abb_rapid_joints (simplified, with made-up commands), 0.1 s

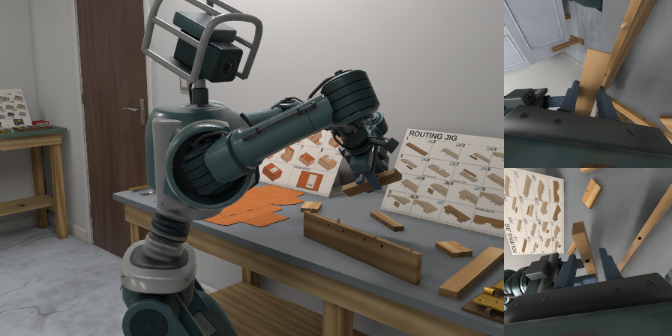R joints 121 26 -112 115 -104 44 -50, 471 29 220, 50 45 -74, -30 -71 -64, 41. L joints 97 42 -97 89 -37 70 -19, 451 68 195, -30 -70 -64, 72 28 -64, 31. Torso joints 356. Base. Camera 58 -1318 542, 7 98 -21, 100 -7 -1
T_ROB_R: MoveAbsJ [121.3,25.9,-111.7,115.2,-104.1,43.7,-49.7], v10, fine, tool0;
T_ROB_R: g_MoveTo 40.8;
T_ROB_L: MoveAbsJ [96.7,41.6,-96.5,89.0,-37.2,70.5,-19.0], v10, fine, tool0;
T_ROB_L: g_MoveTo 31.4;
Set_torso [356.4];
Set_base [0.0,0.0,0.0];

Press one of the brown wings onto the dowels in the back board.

T_ROB_R: MoveAbsJ [119.5,24.2,-112.2,113.5,-106.4,43.0,-48.7], v150, fine, tool0;
T_ROB_L: MoveAbsJ [96.7,41.6,-96.5,89.0,-37.1,70.5,-19.1], v10, fine, tool0;
T_ROB_L: g_MoveTo 0.0;
Set_base [-0.1,0.0,0.0];
